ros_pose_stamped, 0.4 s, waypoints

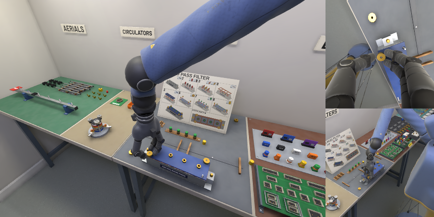R 489 209 88, 0 0 -100, 86 -51 0, 20, tips 0 -22 177, 15 21 178, -15 20 178. Camera 139 27 577, 78 27 -57, 32 -95 0
pose: {position: {x: 0.4889, y: 0.2088, z: 0.0882}, orientation: {x: 0.870, y: 0.493, z: -0.003, w: 0.001}}
gripper: {position: 0.0205}
thumb: {thumb_x: 0.0000, thumb_y: -0.0222, thumb_z: 0.1767}
index: {index_x: 0.0152, index_y: 0.0211, index_z: 0.1778}
middle: {middle_x: -0.0152, middle_y: 0.0205, middle_z: 0.1782}

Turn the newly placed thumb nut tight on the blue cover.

pose: {position: {x: 0.4884, y: 0.2086, z: 0.0867}, orientation: {x: 0.840, y: 0.543, z: -0.004, w: 0.000}}
gripper: {position: 0.0203}
thumb: {thumb_x: 0.0000, thumb_y: -0.0215, thumb_z: 0.1766}
index: {index_x: 0.0152, index_y: 0.0208, index_z: 0.1778}
middle: {middle_x: -0.0152, middle_y: 0.0206, middle_z: 0.1782}
